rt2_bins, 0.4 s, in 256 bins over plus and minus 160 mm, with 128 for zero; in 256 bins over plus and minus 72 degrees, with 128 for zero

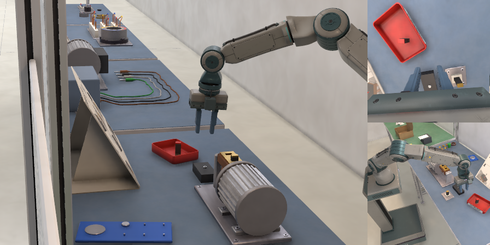R 598 -358 966, 7 -4 -100, -100 -5 -7, 34. Base. Camera 809 1425 1570, -8 -95 -31, -100 7 3

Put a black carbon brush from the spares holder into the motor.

0 89 160 128 131 132 138 176 128 128 128
